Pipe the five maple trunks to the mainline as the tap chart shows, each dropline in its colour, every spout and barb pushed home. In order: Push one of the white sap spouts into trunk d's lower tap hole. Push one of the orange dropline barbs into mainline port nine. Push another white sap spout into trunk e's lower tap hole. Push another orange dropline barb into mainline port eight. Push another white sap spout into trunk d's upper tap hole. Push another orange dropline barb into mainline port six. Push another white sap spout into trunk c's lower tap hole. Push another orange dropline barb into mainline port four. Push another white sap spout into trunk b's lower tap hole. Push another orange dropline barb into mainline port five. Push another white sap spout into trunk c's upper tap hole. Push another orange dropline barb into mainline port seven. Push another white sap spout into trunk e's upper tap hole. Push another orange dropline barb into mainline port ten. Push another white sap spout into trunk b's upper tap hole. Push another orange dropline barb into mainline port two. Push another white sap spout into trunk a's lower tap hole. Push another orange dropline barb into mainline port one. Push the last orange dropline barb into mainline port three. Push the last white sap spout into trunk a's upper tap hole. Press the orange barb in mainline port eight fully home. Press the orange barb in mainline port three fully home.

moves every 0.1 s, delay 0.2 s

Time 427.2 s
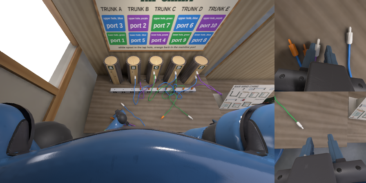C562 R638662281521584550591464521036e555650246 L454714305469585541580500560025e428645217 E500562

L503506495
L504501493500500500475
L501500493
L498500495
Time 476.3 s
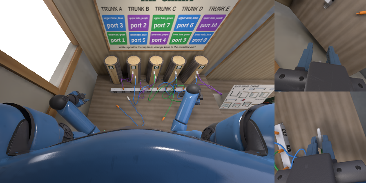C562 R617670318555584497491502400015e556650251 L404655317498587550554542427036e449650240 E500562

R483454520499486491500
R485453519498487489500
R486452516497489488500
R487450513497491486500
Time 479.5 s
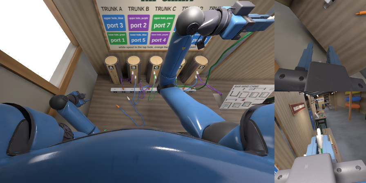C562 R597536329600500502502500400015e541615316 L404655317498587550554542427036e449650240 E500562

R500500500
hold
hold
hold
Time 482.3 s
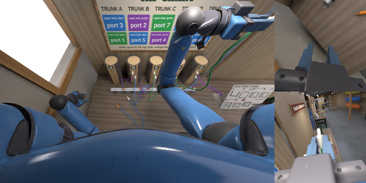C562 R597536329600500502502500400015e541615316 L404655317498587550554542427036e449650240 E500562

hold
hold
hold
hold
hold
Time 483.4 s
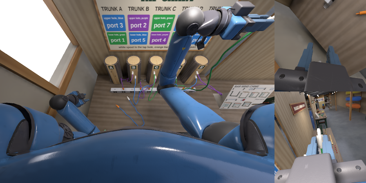C562 R597536330600500503503500400015e541615316 L404655317498587550554542427036e449650240 E500562

R488501526497488502500
R486501531497486501500
R485501533497486500500
R485501533496486498500
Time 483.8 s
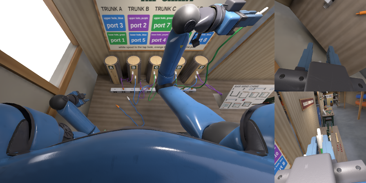C562 R593537339599503516516496401015e538614316 L404655317498587550554542427036e449650240 E500562

R484501533497485497500
R480502532497485499500
R476504531495485501500
R474505530495485501500
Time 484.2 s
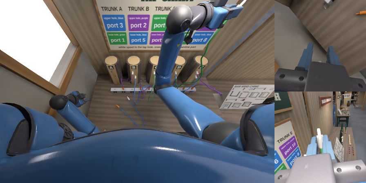C562 R585537354593501537537491408015e535614315 L404655317498587550554542427036e449650240 E500562

R473504530496485501500
R473504530497484500500
R473504529498484499500
R471505527497485499500
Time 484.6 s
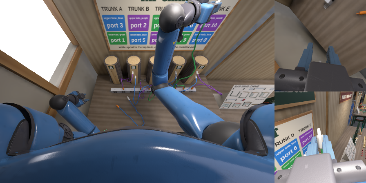C562 R573539367582506557557485419015e532613315 L404655317498587550554542427036e450650240 E500562

R467506525496485500500
R465507523495484501500
R463508522496484500500
R463507522497484500500
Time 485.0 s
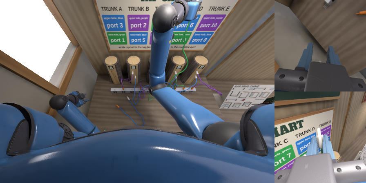C562 R559542379567508574574481435015e528614314 L404655317498587550554542427036e449650240 E500562

R462507522497484500500
R460508518497484500500
R458510515496484500500
R456510513495483501500
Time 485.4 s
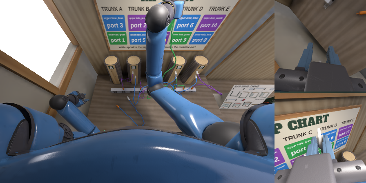C562 R542545388548513587587478456015e526613313 L404655317498587550554542427036e450650240 E500562

R455509511495483501500
R455509511497483500500
R454509510498483500500
R453510505496483501500
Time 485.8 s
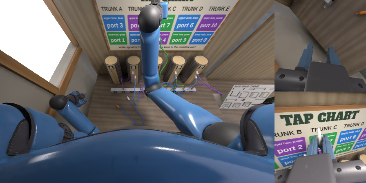C562 R523550394524519595595477480015e522613311 L404655317498587550554542427036e449650240 E500562

R451510500495482502500
R450509498495482502500
R450508497496482501500
R449508495496482501500
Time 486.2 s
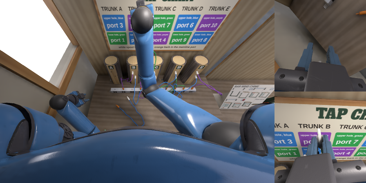C562 R501554395499525597597478507015e518613310 L404655317498587549554542427036e449650240 E500562

R450508492496482502500
R450507488495482502500
R450506485495482502500
R450505483496481502500
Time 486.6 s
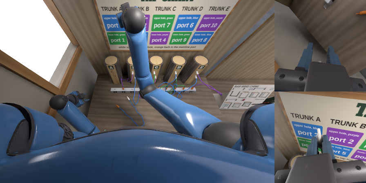C562 R479558392472531591592481534015e515612308 L404655317498587550554542427036e450650240 E500562

R450504481496481503500
R452505477495481503500
R453506472494481502500
R455506470494481502500
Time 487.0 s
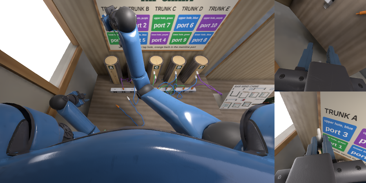C562 R457560384447535577579487560015e511610307 L404655317498587550554542427036e449650240 E500562

R459504471495483503500
R475502482497489502500
R492500493
hold
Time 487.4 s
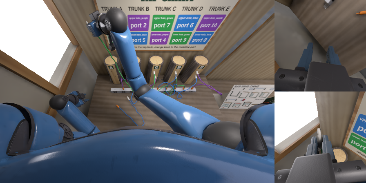C562 R438563371428539558561495579015e507609305 L404655317498587550554542427036e450650240 E500562

R502500501
hold
hold
hold
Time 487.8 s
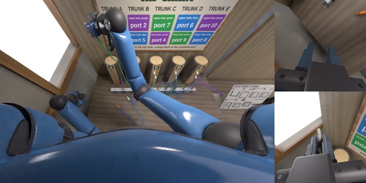C562 R438563371427539557560495580015e506609305 L404655317498587550554542427036e449650240 E500562

R482502485498493502500
R466505470495485503500
R461506462494482503500
R463504459494481504500
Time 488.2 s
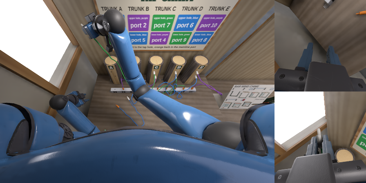C562 R432564366423539550554498584015e506609304 L404655317498587549554542427036e449650240 E500562

R466505458494481505500
R468505457493481505500
R472504455493481504500
R475504454493481504500
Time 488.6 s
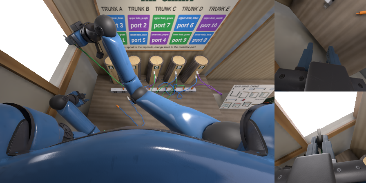C562 R417566348410537523528509595015e502609301 L404655317498587550554542427036e450650240 E500562

R477504454492481505500
R478504453492481506500
R482500453492482505500
R489499456491483503500
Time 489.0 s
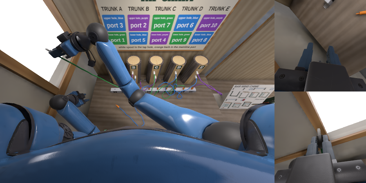C562 R406568328405532492499521598015e500610297 L404655317498587550554542427036e449650240 E500562

R498507467488488497500
R506519483486494491500
R514525507489503488500
R519528527493512486500
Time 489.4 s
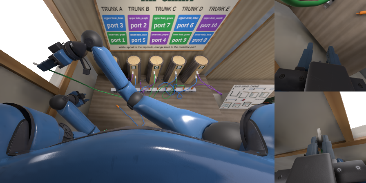C562 R403571311410529468480537591015e498612294 L404655317498587550554542427036e450650240 E500562

R520528535495516486500
R520528535496517487500
R520529535497518488500
R519530534496519489500
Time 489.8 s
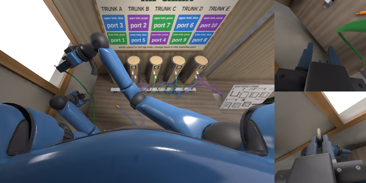C562 R410583322412544480504549587015e501614295 L404655317498587550554542427036e449650240 E500562

R519530533495520490500
R520532531495520491500
R520534530495520492500
R520535529494521493500
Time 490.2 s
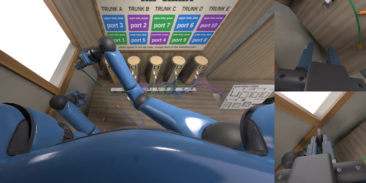C562 R419597338418557502537551578015e506618295 L404655317498587550554542427036e450650240 E500562

R519537527494521494500
R519540525493521494500
R518542522492522494500
R518543520492523495500
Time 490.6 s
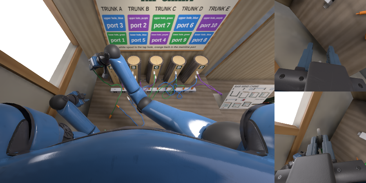C562 R427613350428566520564552557015e511624293 L404655317498587550554542427036e449650240 E500562

R517545519493523496500
R517545519493522496500
R516544518495520497500
R513543518496517498500
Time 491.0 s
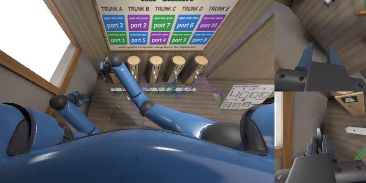C562 R435633360442574535582552525015e515629289 L404655317498587550554542427036e450650240 E500562

R509538518498512499500
R506533517499507500500
R503531516499504500500
R501528516500501500500
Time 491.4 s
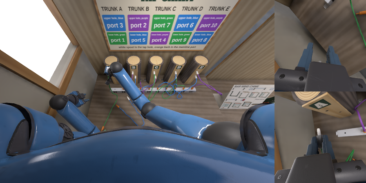C562 R440651368453578542586550503015e517631287 L404655317498587550554542427036e449650240 E500562

R500522514
R500516509
R500508504
R500502501
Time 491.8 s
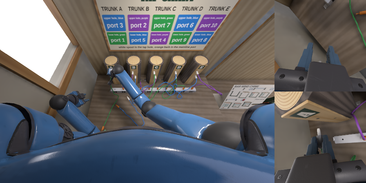C562 R440662375454578543586550501015e518631289 L404655317498587550554542427036e450650240 E500562

hold
hold
R501508500
R503518501
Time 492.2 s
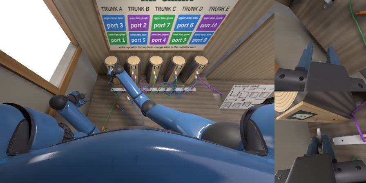C562 R440664375454578543586550502015e518630289 L404655317498587550554542427036e449650240 E500562

R505526501
R506529501
R506531502
R505528503
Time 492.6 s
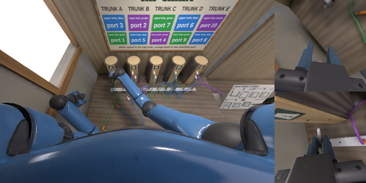C562 R441672376454578543587550502015e519631289 L404655317498587550554542427036e450650240 E500562

R503518505
R502509508
R501503510
R500500510
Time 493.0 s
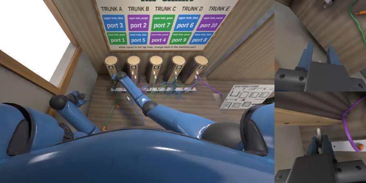C562 R443683378454578543586550502015e519631289 L404655317498587550554542427036e449650240 E500562

R500499510
R500500508
R500499505
hold
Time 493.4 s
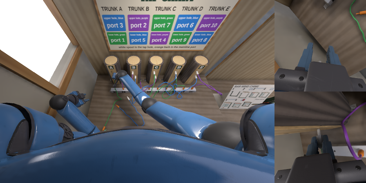C562 R443683382454578543586550502015e518628293 L404655317498587550554542427036e450650240 E500562

hold
hold
R500500504
R500500507
R500500510
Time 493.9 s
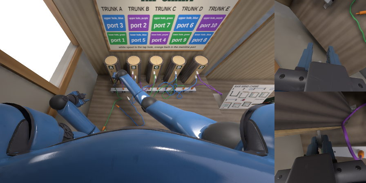C562 R443683383454578543586550502015e518627295 L404655317498587550554542427036e450650240 E500562

R500500510
R500500510
R499501512
R499501512
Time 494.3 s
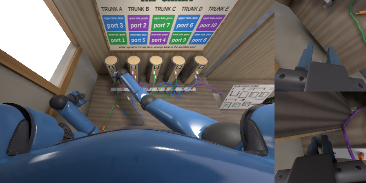C562 R443683386454578542586550502015e516625298 L404655317498587550554543428036e449650241 E500562

R499502510
hold
R499501509
R499501506
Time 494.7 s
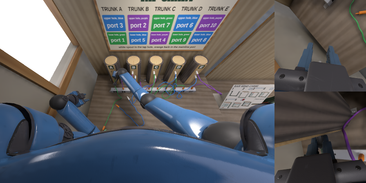C562 R443683387454578542587550502015e516623299 L404655317498587550554543428036e449650241 E500562

R500500503
R500500501
R500500499
R500499498
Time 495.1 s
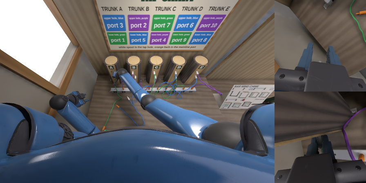C562 R443683385454578543587550502015e517624297 L404655317498587550554542427036e450650240 E500562

hold
hold
hold
R500499498500500500515
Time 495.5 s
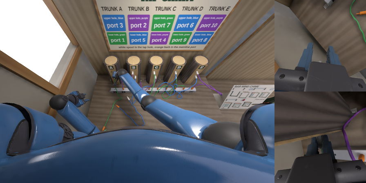C562 R443683385454578543586550502015e517625296 L404655317498587549554542427036e450650240 E500562

hold
hold
hold
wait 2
R501499499500500500504
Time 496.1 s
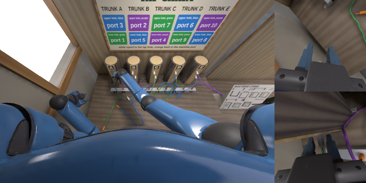C562 R443683385454578543586550502030e517625296 L404655317498587550554542427036e449650240 E500562

R505493495
R509485489
R511481479
R510482469 L501499498
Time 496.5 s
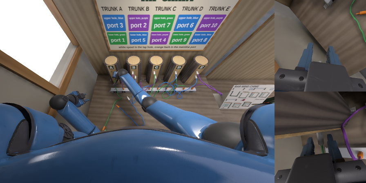C562 R445681383454578543586550502034e518627294 L404655317498587549554542427036e450650240 E500562

R508488457500500499500 L502500491499502501500
R505495447501499498503 L504501484498504502500
R506501442502498497500 L506504480496507503500
R510505441502496494500 L510507480493511504500
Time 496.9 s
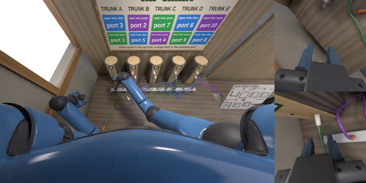C562 R449674368455578543587549502034e524637283 L404655314499587549552542426036e450650239 E500562

R515507441503495492500 L527514491490515505500
R520507442503494491500 L545521501489518505500
R526505447503494491500 L555523500489517504500
R530501453504495491500 L559522494490515504500
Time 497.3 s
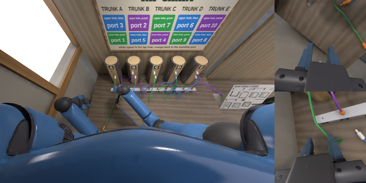C562 R455676342459580544591541509037e534646265 L414660309501593538534535413036e454650235 E500562

R540497463504495490500 L554521492492514504500
R552493475504495488500 L545518493494513505500
R561492493503496488500 L532514497496510504500
R564491510502496489500 L521510499498506503500
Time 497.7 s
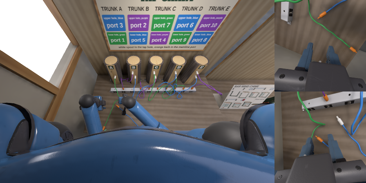C562 R471676324467582546595527519037e548650251 L437670307501597524511524403036e451648224 E500562

R564492522501496489500 L511505501499503501500
R564493527501497490500
R564493528501497491500
R564493525501496492500 L500500500
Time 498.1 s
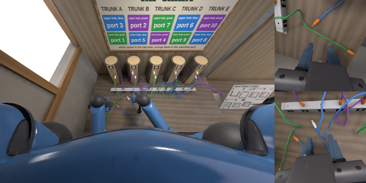C562 R498672329478585547596511525037e557650242 L445673307499598521502521402036e447648221 E500562

R565492520501496493500
R567492516501496493500
R568492511501495492500
R569491506502495492500
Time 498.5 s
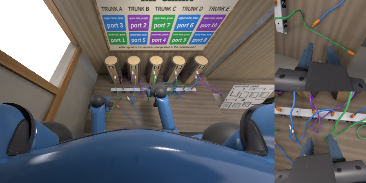C562 R527668339484587547595501531037e556650241 L445673307500598521502521402036e447648221 E500562

R569490501503495493500
R568489496503495492500
R567488489503494491500
R566488484504494491500
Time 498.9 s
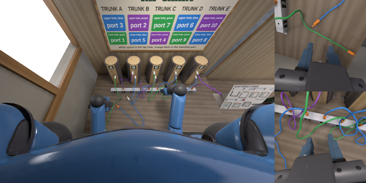C562 R556664341488586549592490539037e554650242 L445673307500598521502521402036e447648221 E500562

R565488479504494491500
R563488473504494490500
R560488468504494488500
R557487464503494487500
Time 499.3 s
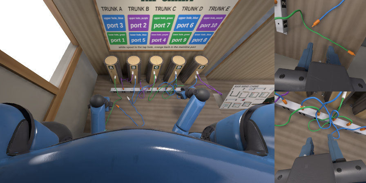C562 R585659334494584553585477547037e553650243 L445673307500598521502521402036e447648221 E500562

R550488463503494488500
R541489464502495489500
R529492472501496491500
R519495482501497493500
